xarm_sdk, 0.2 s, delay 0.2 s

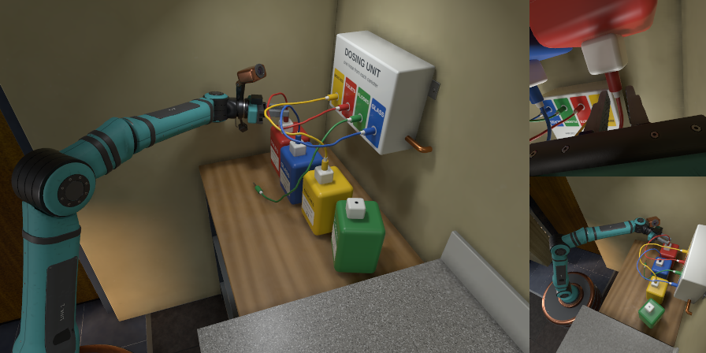R 948 263 1082, 87 -48 -11, 48 88 0, 25. Camera 340 -596 1630, 41 67 -61, 84 -53 -2
arm.set_servo_cartesian([947.6, 263.1, 1081.7, 179.5, 83.6, 150.6])
arm.set_gripper_position(193)

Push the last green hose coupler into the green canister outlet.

arm.set_servo_cartesian([911.8, 280.8, 1083.2, 177.8, 83.0, 148.9])
